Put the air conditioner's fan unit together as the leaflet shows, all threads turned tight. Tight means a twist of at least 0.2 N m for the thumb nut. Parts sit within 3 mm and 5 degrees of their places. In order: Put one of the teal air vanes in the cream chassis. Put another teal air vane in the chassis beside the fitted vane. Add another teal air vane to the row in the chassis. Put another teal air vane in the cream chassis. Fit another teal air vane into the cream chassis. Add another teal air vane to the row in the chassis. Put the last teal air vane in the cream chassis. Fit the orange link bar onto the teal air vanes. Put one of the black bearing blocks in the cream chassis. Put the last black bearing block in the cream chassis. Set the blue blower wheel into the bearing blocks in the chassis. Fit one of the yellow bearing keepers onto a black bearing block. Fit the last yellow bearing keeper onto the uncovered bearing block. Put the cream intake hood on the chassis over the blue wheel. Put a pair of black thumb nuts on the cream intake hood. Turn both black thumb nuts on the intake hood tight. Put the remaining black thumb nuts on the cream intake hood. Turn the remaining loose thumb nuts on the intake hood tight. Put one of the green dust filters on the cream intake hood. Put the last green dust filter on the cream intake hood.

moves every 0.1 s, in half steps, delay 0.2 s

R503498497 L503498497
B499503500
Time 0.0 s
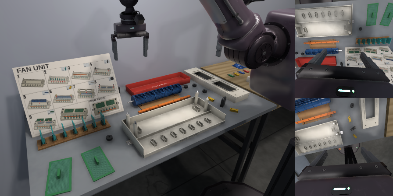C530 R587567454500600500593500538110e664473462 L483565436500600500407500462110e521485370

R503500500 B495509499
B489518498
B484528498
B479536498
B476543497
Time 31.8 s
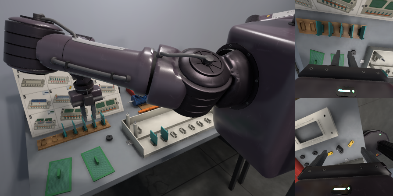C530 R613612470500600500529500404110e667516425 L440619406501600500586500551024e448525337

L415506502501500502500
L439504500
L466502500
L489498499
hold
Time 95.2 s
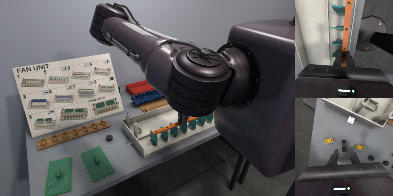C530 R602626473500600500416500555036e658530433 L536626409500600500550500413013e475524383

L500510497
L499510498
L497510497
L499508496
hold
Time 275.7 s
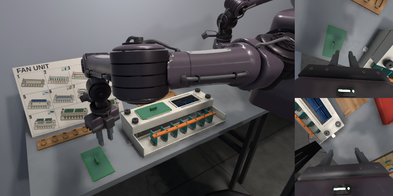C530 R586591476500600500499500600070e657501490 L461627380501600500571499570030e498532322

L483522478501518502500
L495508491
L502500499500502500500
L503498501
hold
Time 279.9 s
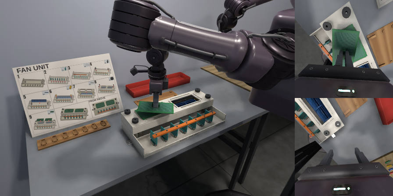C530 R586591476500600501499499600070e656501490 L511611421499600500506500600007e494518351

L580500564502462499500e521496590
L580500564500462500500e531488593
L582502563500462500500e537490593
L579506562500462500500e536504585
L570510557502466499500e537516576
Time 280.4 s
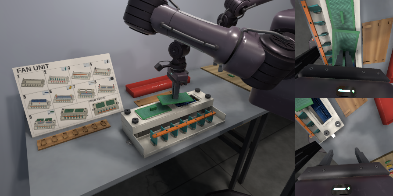C530 R586591476500600501499499600070e657501490 L533611439500600500470500595007e499515376

L546522536502478499500
L520528514502490499500
L504518500
L499504496500498500500
hold
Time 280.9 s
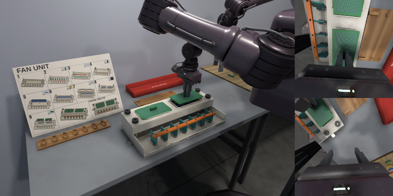C530 R586591476500600500499500600070e657501490 L546616450500600500450500587007e507519393

hold
hold
hold
L499500496
L496500495
hold
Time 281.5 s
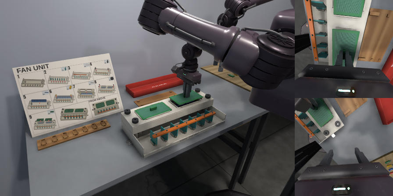C530 R586591476500600500499500600070e657501490 L546617450500600500449500586007e507519394

hold
hold
L502500499
L502504499
L501508497
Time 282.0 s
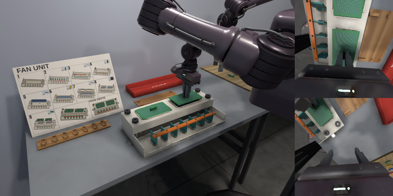C530 R586591476500600500499500600070e657501490 L545617450500600500449500586007e507519393

L499508498502502499500
L499506498
L500508496
L501508497
L501508497
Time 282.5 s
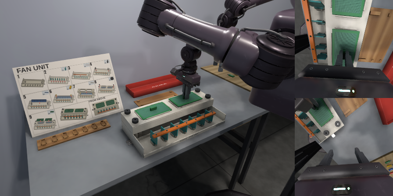C530 R586591476500600500499500600070e657501490 L545619450500600500450500587007e507520393

L502508499
hold
L502504499
hold
hold
L501498497
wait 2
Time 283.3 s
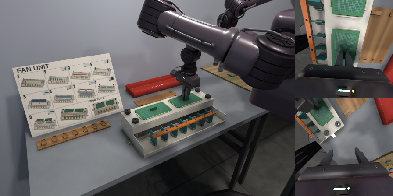C530 R586591476500600500499500600070e657501490 L545620450500600501450500587007e506521394

hold
L502500499500500500513
L502502499
hold
L502504499
hold
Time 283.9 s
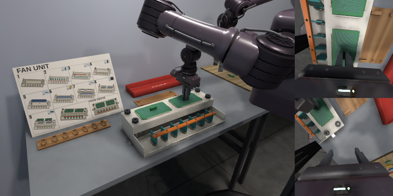C530 R586591476500600500499500600070e657501490 L545620450500600500450500587007e506521394

hold
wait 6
L499496498500500500540
L499482498500500500540
L501460497500500500540
L501434497500500500540e505464490
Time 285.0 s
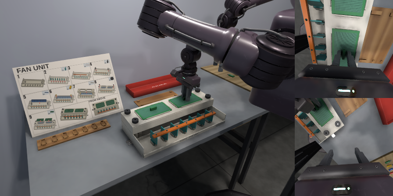C530 R586591476500600500499500600070e657501490 L545620450500600500450500587020e507521394

L499414498500500500538e513436482
L501406497e518428480
L501410497e522428479
L501430497e520446484
L501454497e512472491
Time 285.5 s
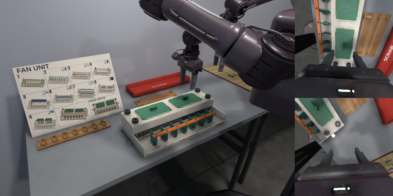C530 R586591476500600500499500600070e657501490 L546599450500600500450500587068e509509389

L499478498e506490498
hold
hold
hold
hold
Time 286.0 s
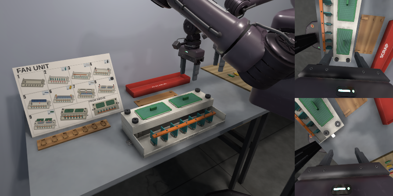C530 R586591476500600500499500600070e657501490 L545591450500600500450500587070e511500386

hold
hold
hold
hold
hold
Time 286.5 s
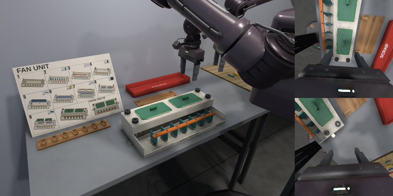C530 R586591476500600500499500600070e657501490 L545591450500600500450500587070e511500386

hold
hold
hold
hold
hold
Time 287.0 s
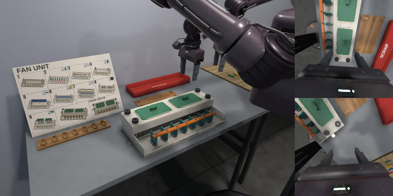C530 R586591476500600500499500600070e657501490 L545591450500600500450500587070e511500386

done
